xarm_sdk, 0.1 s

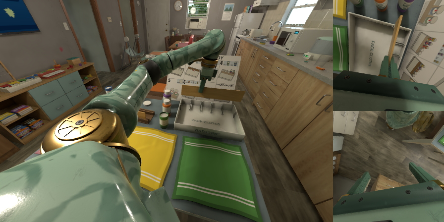R 400 -286 238, 0 0 -100, 0 100 0, 110. L 548 470 151, -5 6 -100, 67 75 0, 3. Base. Head 62 38. Camera 142 76 433, 37 70 -61, 88 -47 0
right.set_servo_cartesian([400.3, -286.2, 238.4, -180.0, -0.1, -180.0])
right.set_gripper_position(850)
left.set_servo_cartesian([547.9, 470.3, 150.9, 179.7, -4.5, 138.3])
left.set_gripper_position(25)
base.move(0.0, 0.0, 0.0)
head.move(62.1, 37.9)

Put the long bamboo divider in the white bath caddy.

right.set_servo_cartesian([400.2, -286.1, 238.4, -180.0, -0.1, -180.0])
left.set_servo_cartesian([549.4, 469.9, 139.3, 179.9, -4.6, 138.4])
left.set_gripper_position(0)
base.move(0.1, -0.1, 0.0)
head.move(62.0, 37.9)
